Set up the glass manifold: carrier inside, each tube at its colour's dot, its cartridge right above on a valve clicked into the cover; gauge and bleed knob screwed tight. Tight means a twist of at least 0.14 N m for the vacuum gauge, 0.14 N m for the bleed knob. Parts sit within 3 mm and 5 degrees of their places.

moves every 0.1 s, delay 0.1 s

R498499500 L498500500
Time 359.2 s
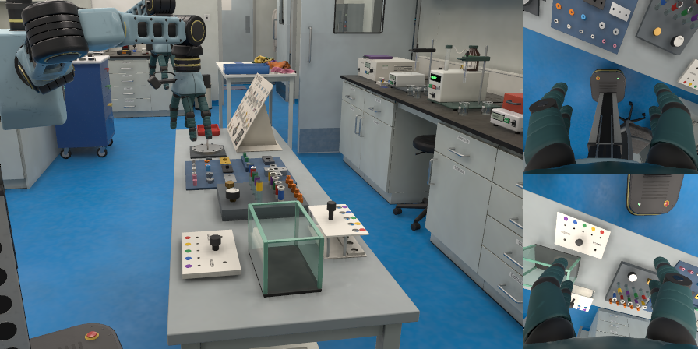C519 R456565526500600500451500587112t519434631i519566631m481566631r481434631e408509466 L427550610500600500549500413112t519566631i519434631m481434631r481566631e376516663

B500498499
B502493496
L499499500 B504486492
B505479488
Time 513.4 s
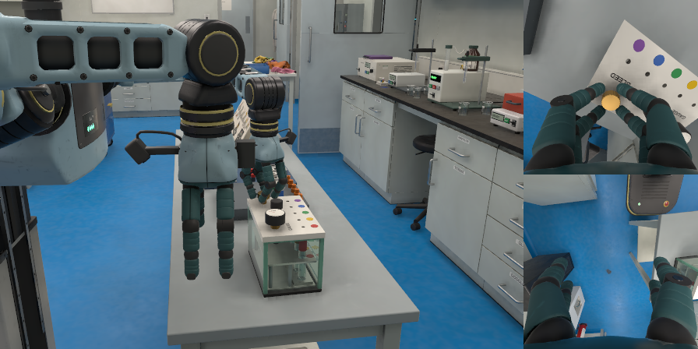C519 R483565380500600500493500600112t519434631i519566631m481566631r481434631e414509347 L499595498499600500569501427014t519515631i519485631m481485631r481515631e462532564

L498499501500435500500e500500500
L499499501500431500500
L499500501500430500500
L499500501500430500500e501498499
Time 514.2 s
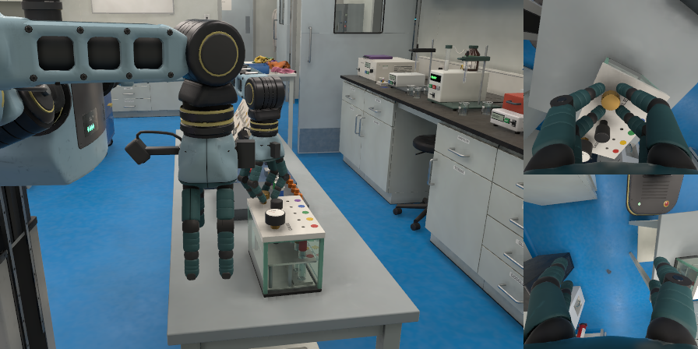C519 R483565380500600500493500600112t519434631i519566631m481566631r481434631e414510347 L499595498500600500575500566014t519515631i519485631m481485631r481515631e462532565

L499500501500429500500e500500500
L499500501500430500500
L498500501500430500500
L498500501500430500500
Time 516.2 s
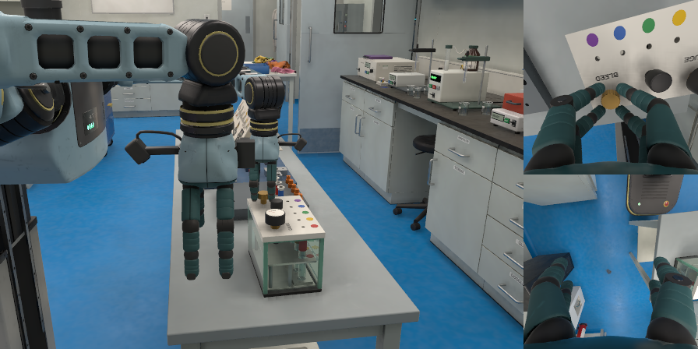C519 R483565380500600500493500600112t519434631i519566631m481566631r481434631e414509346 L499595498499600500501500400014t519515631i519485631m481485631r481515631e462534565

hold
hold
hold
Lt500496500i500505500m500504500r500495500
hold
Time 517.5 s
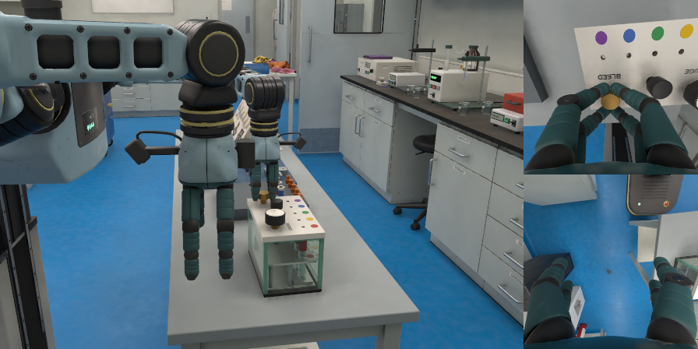C519 R483565380500600500493500600112t519434631i519566631m481566631r481434631e414509346 L499595498499600500510500400000t519507632i519491632m481492631r481507631e462535565

L498500501500544500500t500493496i500515493m500512494r500486493e501497499
L498499501500560500500t500493496m500512494
L498499501500567500500
L499499501500569500500i500513494
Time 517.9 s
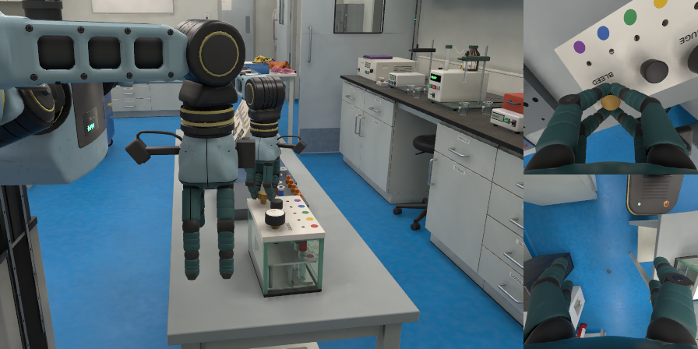C519 R483565380500600500493500600112t519434631i519566631m481566631r481434631e414509347 L499595498499600500462500408000t519506630i519494631m481494630r481506631e462534565

L499499501499570500500e500498500
L499499501499570500500
L499499501499571500500
L499499501500571500500
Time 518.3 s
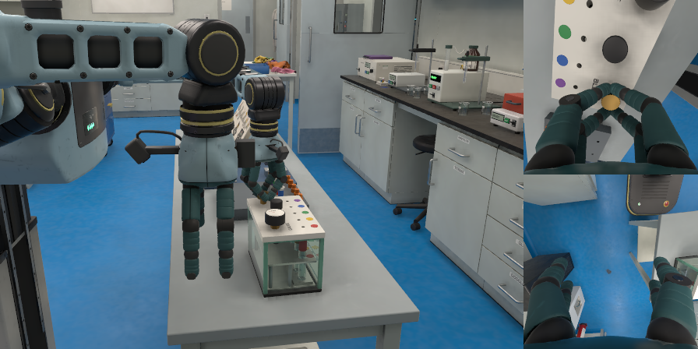C519 R483565380500600500493500600112t519434631i519566631m481566631r481434631e414509347 L499595498499600500407500463000t519506630i519494631m481494630r481506631e462534565

L499499501500571500500e501496499
L499499501500570500500
L499499501500570500500
L499499501500570500500
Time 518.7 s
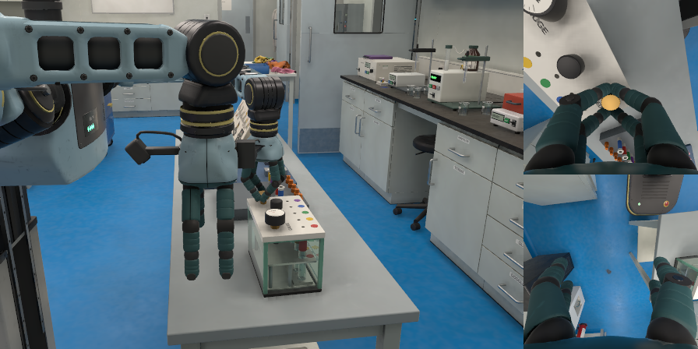C519 R483565380500600500493500600112t519434631i519566631m481566631r481434631e414509347 L499595498500600500409500542000t519506630i519494631m481494630r481506631e462533565

L499499501500570500500e500498500
L499499501500570500500
L499499501500570500500
L499499501500571500500
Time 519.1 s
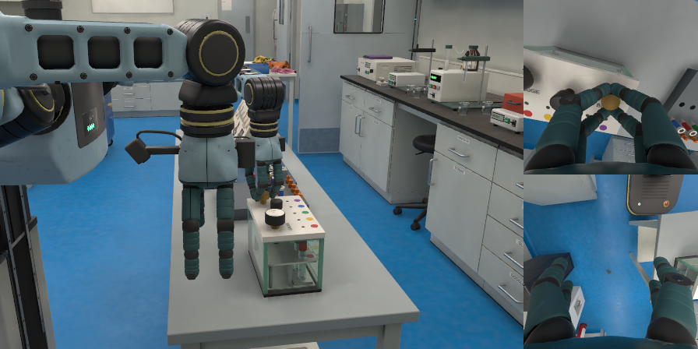C519 R483565380500600500493500600112t519434631i519566631m481566631r481434631e414509347 L499595498500600500467500594000t519506630i519494631m481494630r481506631e462533565

L499499501500571501500e500498500
L499499501500571501500
L499499501500570500500
L498499501499570500500
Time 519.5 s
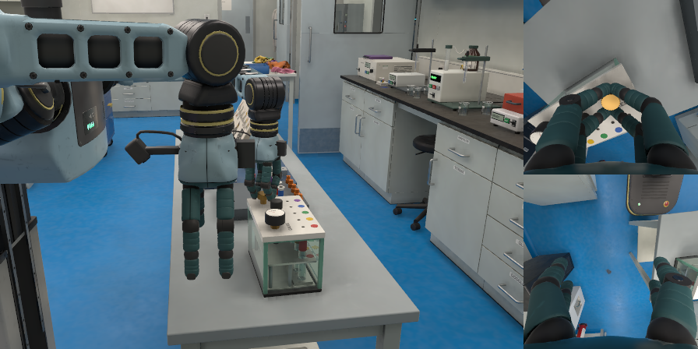C519 R483565380500600500493500600112t519434631i519566631m481566631r481434631e414509346 L499595498499600500546500589000t519506630i519494631m481494630r481506631e462533565

L498499501499570500500e501497499
L498499501500570500500
L499499501500571500500
L499499501500571500500
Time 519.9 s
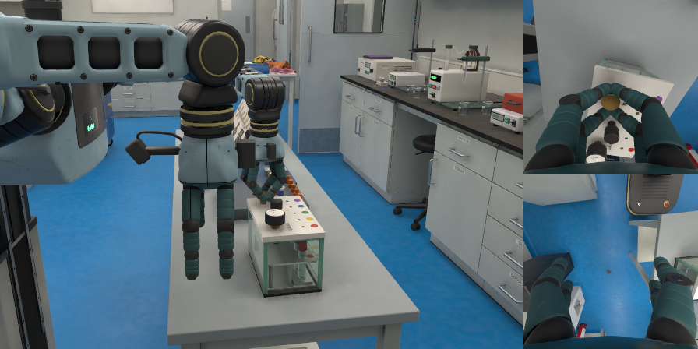C519 R483565380500600500493500600112t519434631i519566631m481566631r481434631e414509347 L499595498499600500596501529000t519506630i519494631m481494630r481506631e462532565

L499499501500570500500e500499500
L499499501499570500500
L499499501499567500500
L499499501499550500500
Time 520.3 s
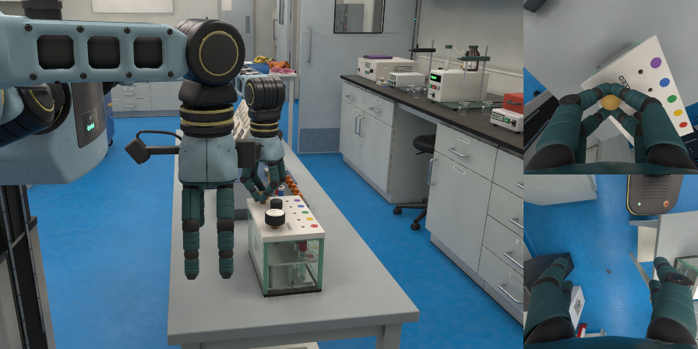C519 R483565380500600500493500600112t519434631i519566631m481566631r481434631e414509347 L499595498499600500587501451000t519506630i519494631m481494630r481506631e462532564

L499499501500530499500
hold
Lt500496499i500509496m500507497r500491496
hold
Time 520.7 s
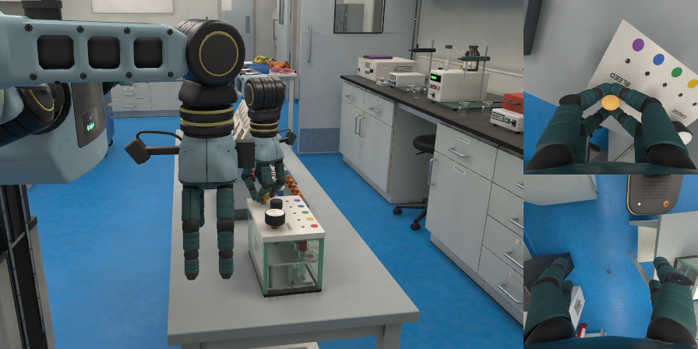C519 R483565380500600500493500600112t519434631i519566631m481566631r481434631e414509347 L499595498500600500564501423000t519506630i519494631m481494630r481506631e462532564

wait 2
Lt499497498i500508496m500506497r500492496
Lt499502500i500501499m500500499r500499499
Lt500507501i500494500m500493500r500507500
Lt500508501i500491500m500491501r500509500
Lt500508501i500491501m500492501r500509501
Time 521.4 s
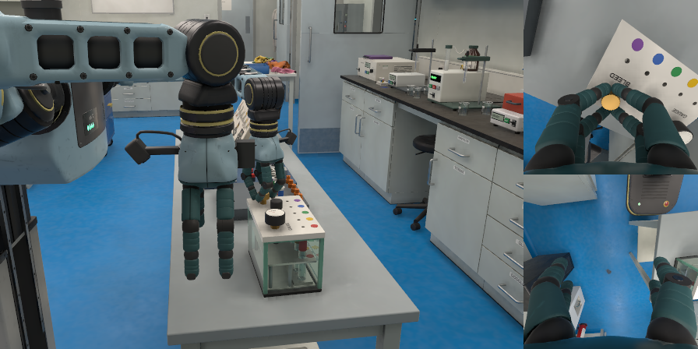C519 R483565380500600500493500600112t519434631i519566631m481566631r481434631e414509346 L499595498500600500564500423002t519510631i519492631m481491630r481509631e462532565

Lt500504500i500493500r500507500
Lt500501500i500498500m500498500r500502500
hold
L499500501500489500500e501496499
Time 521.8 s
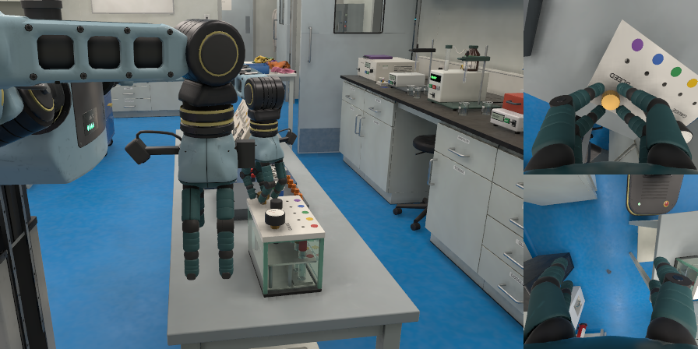C519 R483565380500600500493500600112t519434631i519566631m481566631r481434631e414509346 L499595498500600500564500423015t519515631i519484631m481485631r481516631e462532565

L499500501500469500500
L499500501500450500500
L498499501500439500500
L498499501500435500500
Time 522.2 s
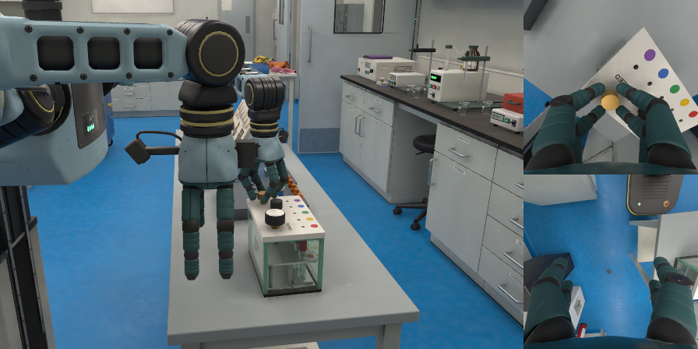C519 R483565380500600500493500600112t519434631i519566631m481566631r481434631e414509347 L499595498500600500587500451014t519515631i519485631m481485631r481515631e462532564

L499499501500434500500e500500500
L499500501500434500500
L499500501500434500500
L499500501500433500500e500501500
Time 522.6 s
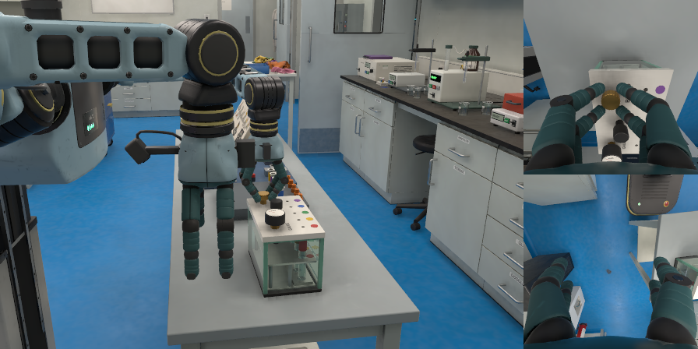C519 R483565380500600500493500600112t519434631i519566631m481566631r481434631e414509347 L499595498500600500597500525014t519515631i519485631m481485631r481515631e462532565

L499499501500433500500
L499499501500433500500
L499500501500434500500e500500500
L499500501500434500500
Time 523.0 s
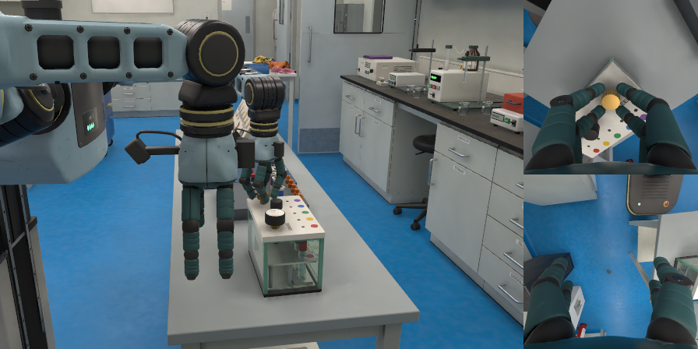C519 R483565380500600500493500600112t519434631i519566631m481566631r481434631e414509346 L499595498500600500553500585014t519515631i519485631m481485631r481515631e462533565

L499500501500433500500
L499499500500433500500
L499499500500433500500e500500500
L499499501500434500500
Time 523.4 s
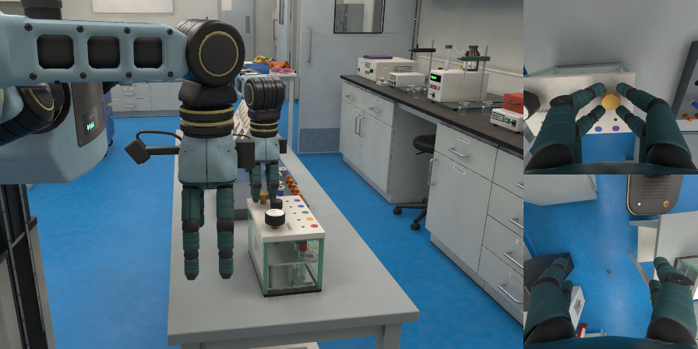C519 R483565380500600500493500600112t519434631i519566631m481566631r481434631e414509346 L499595498499600500479500598014t519515631i519485631m481485631r481515631e462533565

L498500501500434500500
L498500501500434500500e500501500
L498500501500433500500
L499499501500445500500
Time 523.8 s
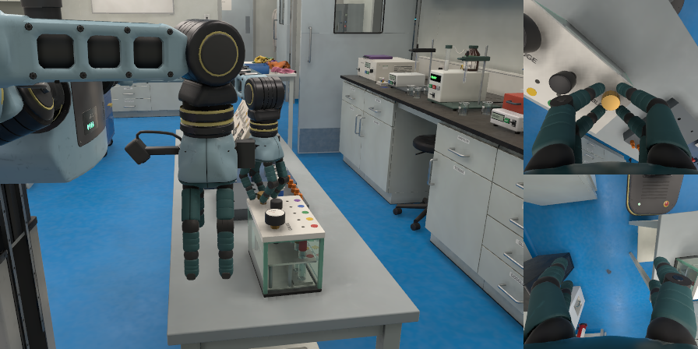C519 R483565380500600500493500600112t519434631i519566631m481566631r481434631e414509346 L499595498499600500417499556014t519515631i519485631m481485631r481515631e462533565

L499499501500465500500
hold
hold
hold
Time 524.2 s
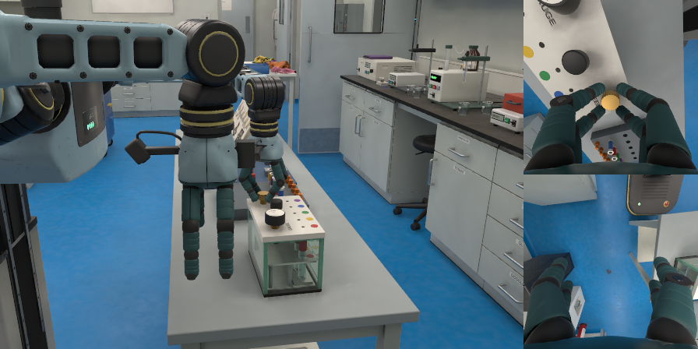C519 R483565380500600500493500600112t519434631i519566631m481566631r481434631e414509346 L499595498499600500402499520014t519515631i519485631m481485631r481515631e462534565

hold
Lt500495500i500505500m500505500r500495500
hold
Lt500495500m500505500r500495500
Lt500495500i500505500m500505500r500495500
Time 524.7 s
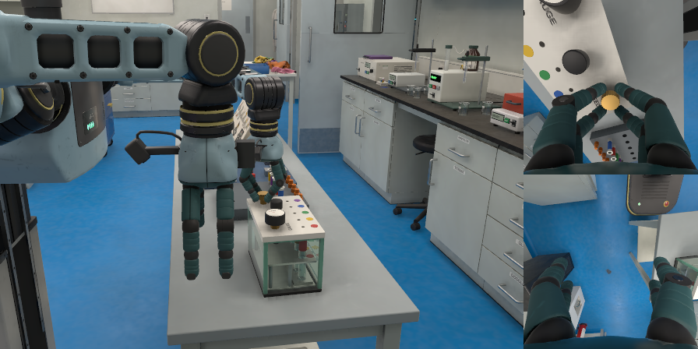C519 R483565380500600500493500600112t519434631i519566631m481566631r481434631e414509346 L499595498499600500402499519008t519512631i519488631m481487631r481512631e462534565

Lt500495500i500505500m500505500r500495500
Lt500495500m500505500r500495500
Lt500498500r500499500
Lt500497498i500505497m500505497r500495497
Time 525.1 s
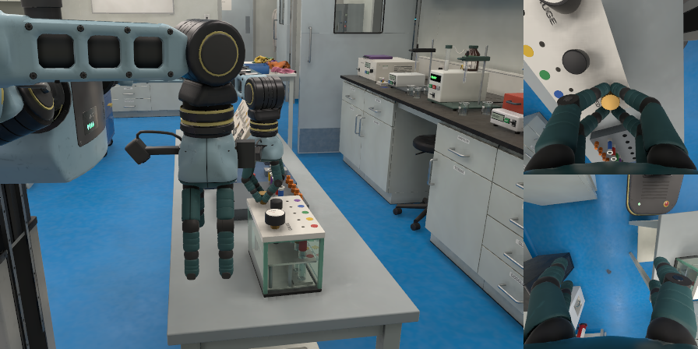C519 R483565380500600500493500600112t519434631i519566631m481566631r481434631e414509346 L499595498499600500402499519000t519506632i519492631m481492632r481508632e462534565

L499500501500503500500t500494496i500510495m500510495r500490495
L499500501500522500500t500492495i500513493m500513493r500487493
L499500501500544500500t500492496e501496499
L499499501500560499500
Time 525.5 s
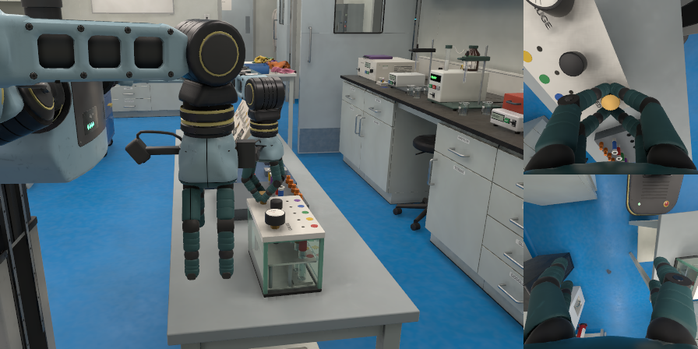C519 R483565380500600500493500600112t519434631i519566631m481566631r481434631e414509346 L499595498499600500405499532000t519505630i519493630m481494630r481506630e462534565

L498499501500567500500i500512495
L499499500500569500500
L499499500500569500500e500498500
L499499501499569500500
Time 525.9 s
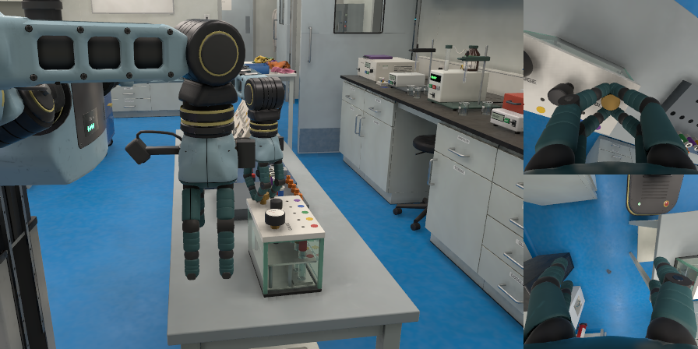C519 R483565380500600500493500600112t519434631i519566631m481566631r481434631e414509347 L499596498499600500453499588000t519505630i519493630m481494630r481506630e462533565

L499499501500570500500
L499499501500570500500
L499499501500570500500e501497499
L499499501500570500500
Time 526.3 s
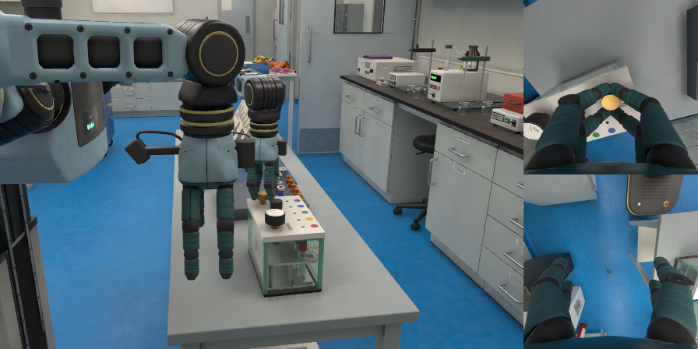C519 R483565380500600500493500600112t519434631i519566631m481566631r481434631e414509346 L499596498500600500530500595000t519505630i519493631m481494630r481506630e462533565

L499499501500570500500
L498499501500570500500
L498500501500566500500e500498500
L498500501500550500500t499495498i500511495m500508496r500490496
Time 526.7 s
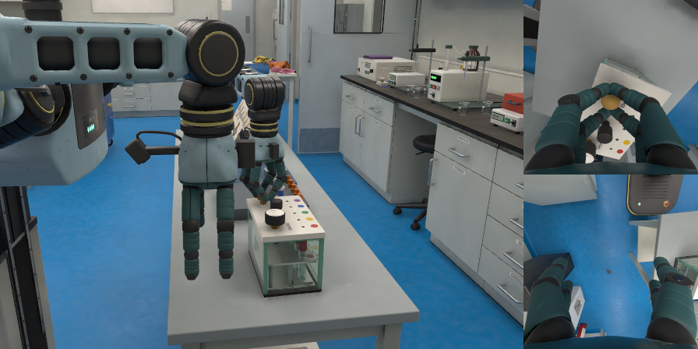C519 R483565380500600500493500600112t519434631i519566631m481566631r481434631e414510347 L499595498500600500589500545000t519504630i519493631m481495630r481506630e462533565

L499500501500530500500t499494497i500512494m500510495r500489495
Lr500488495
Lt500494498i500511495m500509496r500489496
Lt500494497i500512494m500510495r500488494
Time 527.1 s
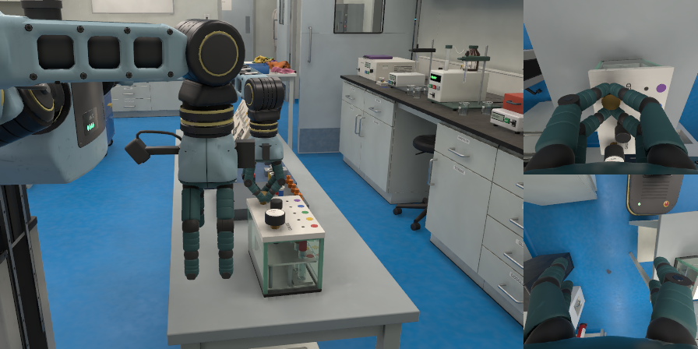C519 R483565380500600500493500600112t519434631i519566631m481566631r481434631e414509346 L499595498499600501599500511000t519504630i519493631m481495630r481507630e462532564

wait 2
Lt499496498i500510495m500507496r500490495
Lt499506500i500499498m500497499r500501498
Lt499517501i500487500m500485501r500513500
Lt499520502i500483501m500481502r500517501
Lt500517501m500482501r500517501
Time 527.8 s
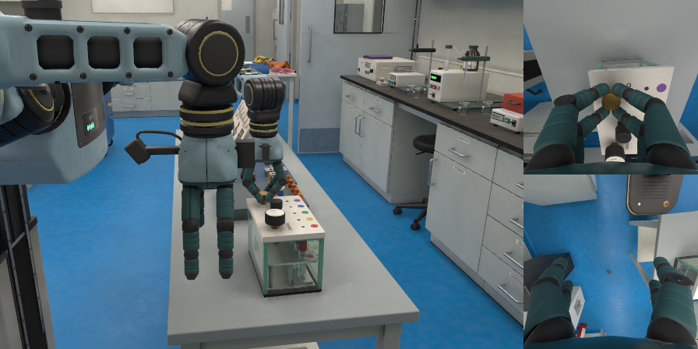C519 R483565380500600500493500600112t519434631i519566631m481566631r481434631e414509346 L499596498500600501599500511011t519514630i519487630m481488630r481512630e462532564

Lt500507501m500490501r500509501
Lt500502500m500496500
hold
L499499504
L499499508
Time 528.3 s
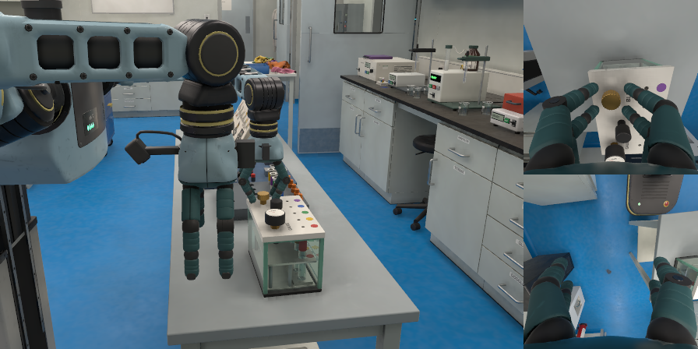C519 R483565380500600500493500600112t519434631i519566631m481566631r481434631e414509346 L499596498500600501599500511033t518525631i519476631m481475631r481525631e462532564

L498499512
L498500515
L498500513
hold
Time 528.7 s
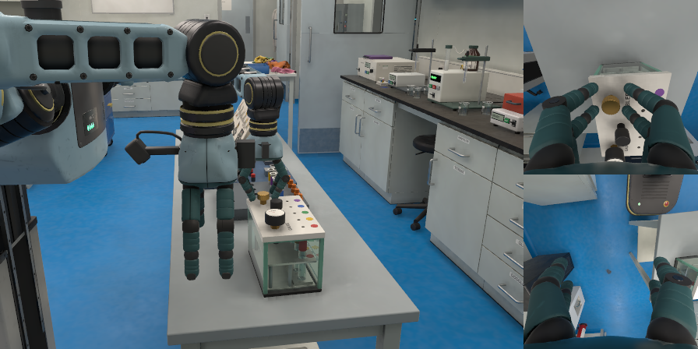C519 R483565380500600500493500600112t519434631i519566631m481566631r481434631e414509346 L499595501500600500599500511033t518525631i519476631m481475631r481525631e461532567

hold
hold
hold
L499500501499501499500t500494500i500505500m500505500r500495500
L499500501499502499500
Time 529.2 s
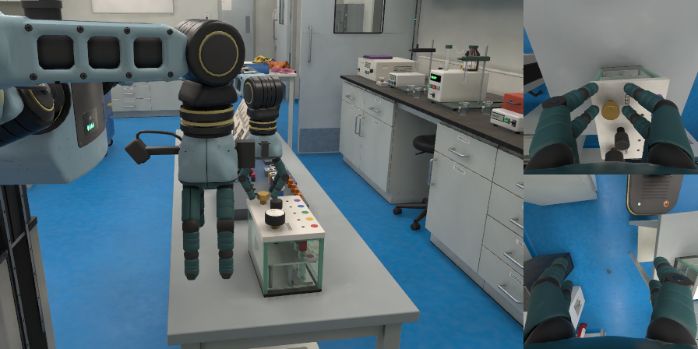C519 R483565380500600500493500600112t519434631i519566631m481566631r481434631e414509346 L499596503500600501599500511033t518525631i519476631m481475631r481525631e460532568

L499500502500503500500t500494500i500505500m500505500r500495500
L500499502500503500500t500494500i500505500m500505500r500495500
L500499501500503500500t500494500i500505500m500505500r500498500
L500499501500503500500t500494500i500505500m500501500r500500499
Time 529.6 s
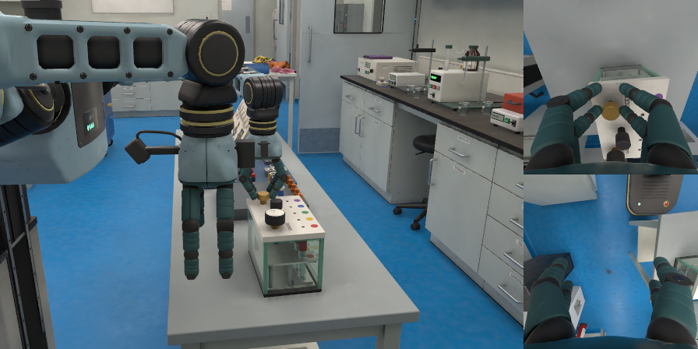C519 R483565380500600500493500600112t519434631i519566631m481566631r481434631e414509346 L499596503500600500600500508020t518518631i519481631m481480631r481520631e460532568

L499500501500503500500t500494500i500505500
L499500501500503500500t500494500i500505500
L500500501500503500500t500494500i500505500m500500499
L500499501500503500500t500494500i500505500r500500501
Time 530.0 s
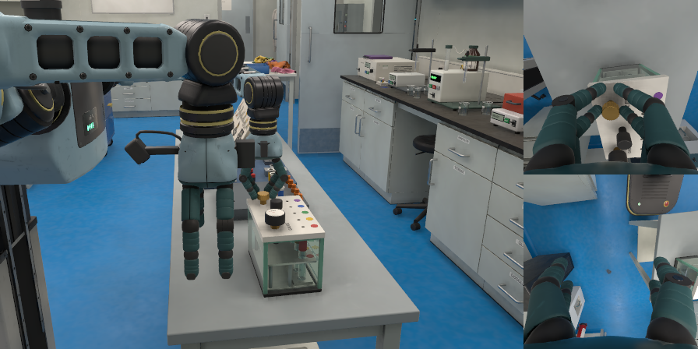C519 R483565380500600500493500600112t519434631i519566631m481566631r481434631e414509346 L499595503500600500600500505009t518511631i519486631m481480632r481521631e460532568

Li500505500
Li500505500
Lt500498499i500502499m500502499r500498499
Lt500491495i500512494m500513496r500487495
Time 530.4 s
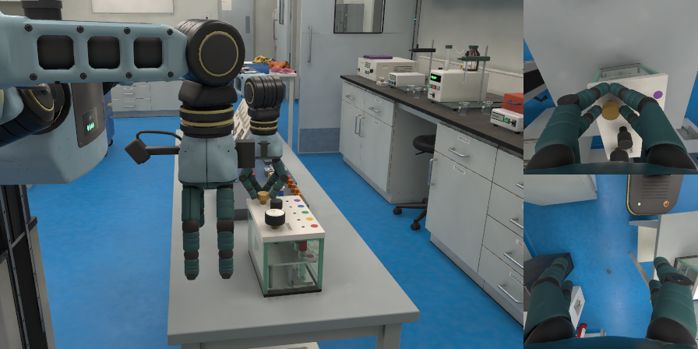C519 R483565380500600500493500600112t519434631i519566631m481566631r481434631e414509346 L499595503500600500600500502000t518505632i519491632m481479631r481521632e460532568

Lt500482489i500525484m500527488r500473487
Lt500475482i500536472m500538477r500462477
Lt500474482i500537470m500540475r500461475
hold
L499499500500505499500t500476483
L501499500500512499500
L502499500500519500500
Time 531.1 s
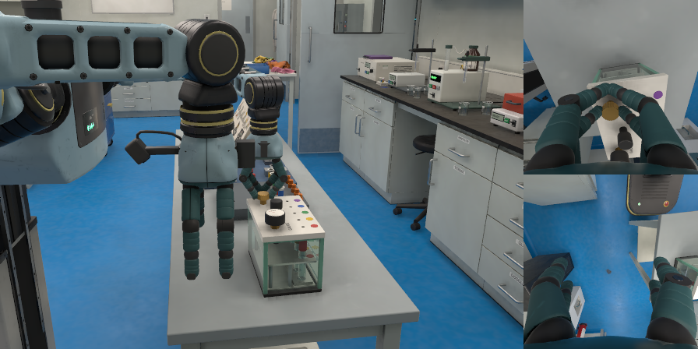C519 R483565380500600500493500600112t519434631i519566631m481566631r481434631e414509346 L499596503500600500600500501000t518502629i519493630m481482630r481517630e460532568

L502499500499522500500
L502499500499524500500
L502499500500524500500
L502499500500521500500e502498497
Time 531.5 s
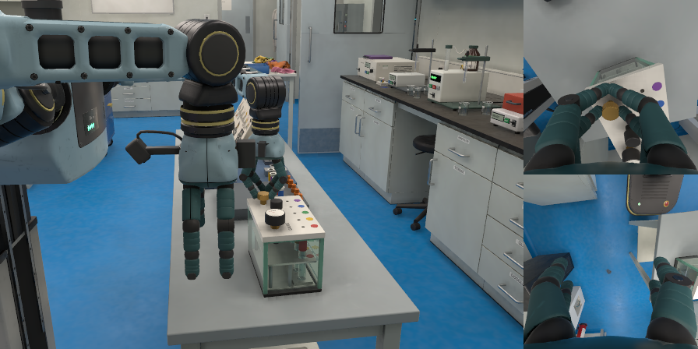C519 R483565380500600500493500600112t519434631i519566631m481566631r481434631e414509347 L500596503500600500598500482000t518502629i519493630m481482630r481517630e460532568

hold
hold
hold
hold
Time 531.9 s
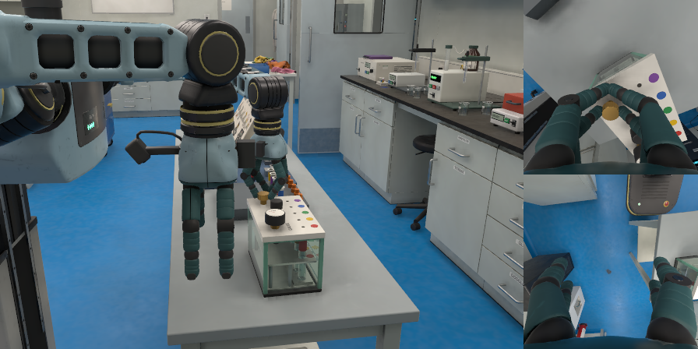C519 R483565380500600500493500600112t519434631i519566631m481566631r481434631e414509347 L501596503500600500593500462000t518502629i519493630m481482630r481517630e461532567

hold
L500499500500509500500
L500499499500515500500
L500499499500515500500
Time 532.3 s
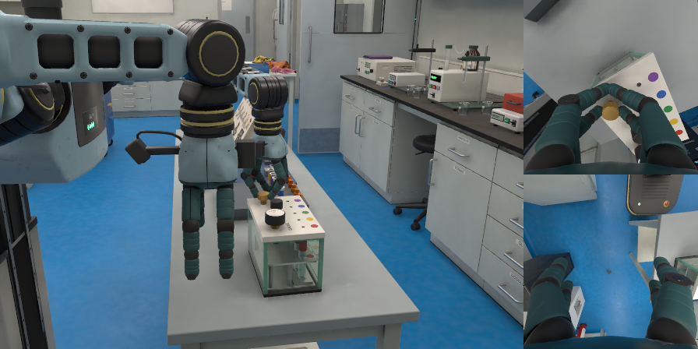C519 R483565380500600500493500600112t519434631i519566631m481566631r481434631e414509346 L501596502500600500591500458000t518502629i519493630m481482630r481518630e461532567

hold
hold
L498499500
hold
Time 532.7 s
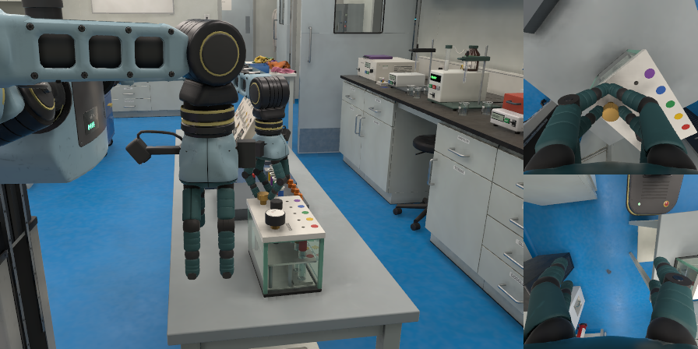C519 R483565380500600500493500600112t519434631i519566631m481566631r481434631e414509347 L502596502500600500586500449000t518502629i519493630m481483630r481517630e461532566

hold
L499499499500509500500
L499499499500515500500
L499499498499514500500
L498499499499509500500
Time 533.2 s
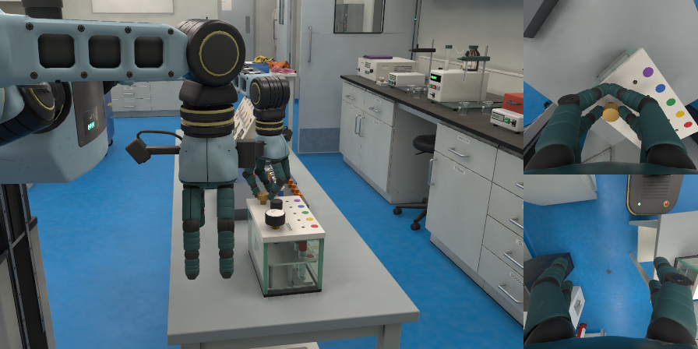C519 R483565380500600500493500600112t519434631i519566631m481566631r481434631e414509347 L502596502500600501583501444000t518502629i519493630m481483630r481517630e461532566

hold
L497499499
hold
hold
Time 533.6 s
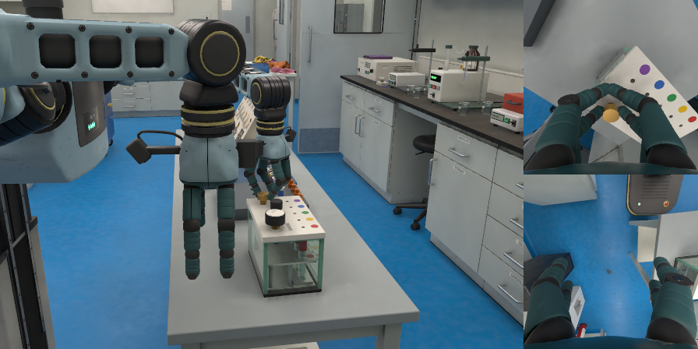C519 R483565380500600500493500600112t519434631i519566631m481566631r481434631e414509347 L503596502500600500579500438000t518502629i519493630m481483630r481518630e461532566

Lt500479486i500533475m500534479r500464479
Lt500495495i500516490m500520491r500479491
Lt500515501i500492499m500500499r500499499
Lt500521502i500482501m500492501r500507501
Lt500518502m500492501r500507501
Lm500492501r500506501
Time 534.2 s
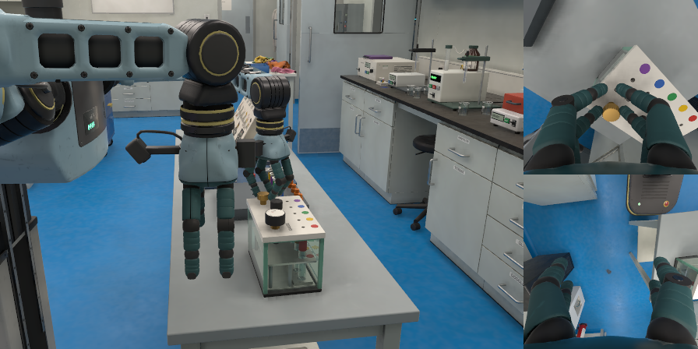C519 R483565380500600500493500600112t519434631i519566631m481566631r481434631e414509347 L502595502500600500578500438018t518518631i519484630m481479630r481522631e461532566

Lm500497500r500503500
Lr500501500
L499496501m500501500r500499500
L499490501
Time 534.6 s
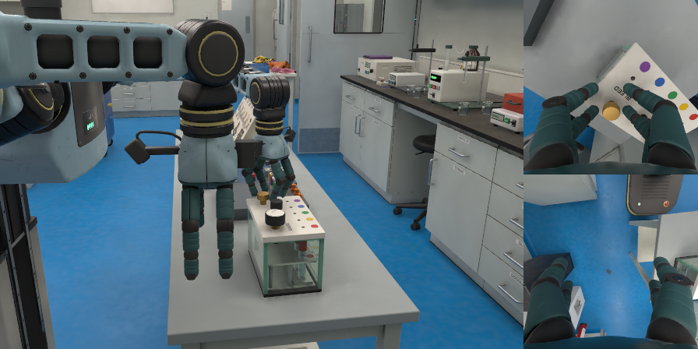C519 R483565380500600500493500600112t519434631i519566631m481566631r481434631e414509346 L502595502500600500578500437032t518524631i519476631m481475631r481526631e461532566

L499478502500498499500
L500465504500493498500e497482504
L502458513499487497500
L505459526499482497500
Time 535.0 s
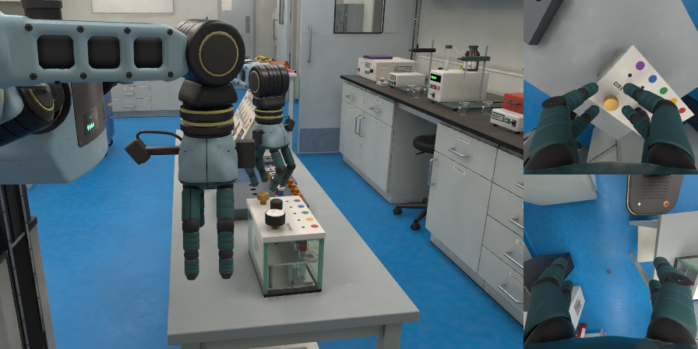C519 R483565380500600500493500600112t519434631i519566631m481566631r481434631e414509346 L502588502501600500580499441032t518524631i519476631m481475631r481525631e461530567

L509468543498475496500
L513483558497469495500
L515499569496463493500
L516512573495458493500e463508537
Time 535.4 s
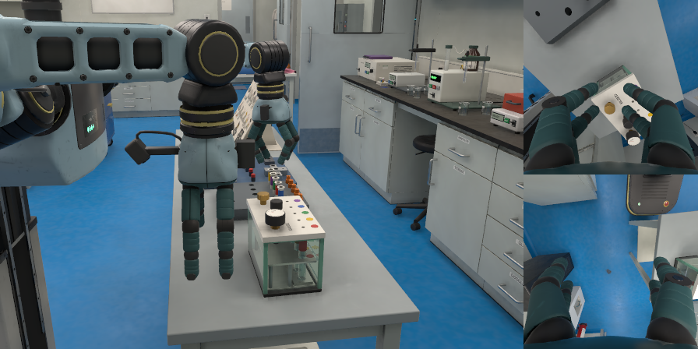C519 R483565380500600500493500600112t519434631i519566631m481566631r481434631e414510347 L506578517507600498594493467032t518524631i519476631m481475631r481525631e454525575

L516520574493455493500e460509535
L517525574492453492500
L517528575490452492500
L516530575489452492500
